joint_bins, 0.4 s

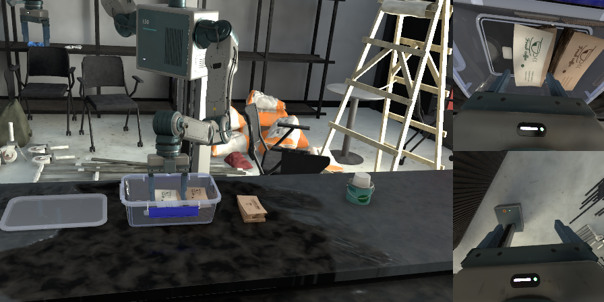R joints -11 146 120 -41 55 -161, 451 -378 1354, 0 0 -100, 0 -100 0, 110. L joints 39 22 72 11 -103 -145, 694 469 1052, 14 15 -98, -70 71 1, 76. Torso joints 925. Camera 1599 1148 1639, -82 -45 -36, -51 86 8

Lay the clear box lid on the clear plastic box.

127 128 127 128 128 127 255 158 112 112 120 106 183 89 128
